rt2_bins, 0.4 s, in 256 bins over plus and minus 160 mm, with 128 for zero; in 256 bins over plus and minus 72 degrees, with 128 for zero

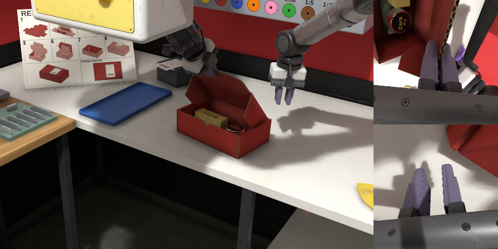R 491 -214 144, 2 6 -100, -56 83 4, 18. L 362 -38 228, 67 -11 -74, 72 -13 68, 2. Camera -758 -671 701, 76 48 -45, 54 -84 3

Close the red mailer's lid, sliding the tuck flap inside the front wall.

0 159 190 109 142 126 181 206 124 129 123 125 112 128 254
